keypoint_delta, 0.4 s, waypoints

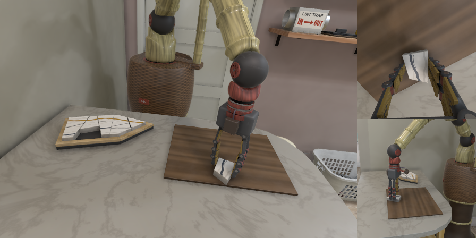R 172 388 465, 0 100 0, 83 0 -56, 55. Base. Camera 432, 4 48 88, 100 -9 0

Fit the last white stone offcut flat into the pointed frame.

R500477500504501497494501503 B500500500
